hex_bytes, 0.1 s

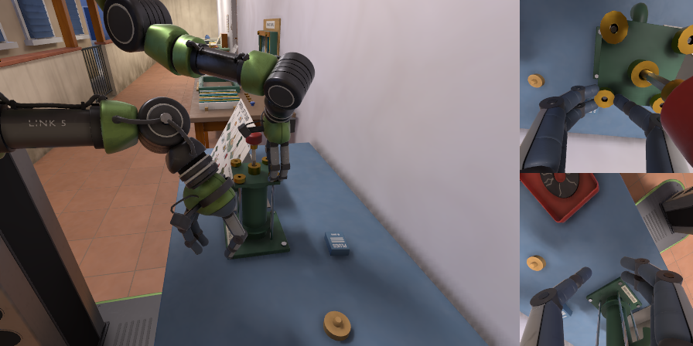R -80 363 367, 0 100 0, -94 0 34, 40, tips 0 -30 146, 12 28 146, -12 28 147. L 38 312 564, 0 100 0, -21 -1 98, 18, tips 0 17 143, 12 -18 146, -12 -18 145. Base. Camera 1259, 1 49 87, 100 -1 0

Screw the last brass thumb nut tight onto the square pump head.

800800800800800800AD38008008008008008008008008007FC7FD8037F98049D5F9680080080080080080080080E804800800800
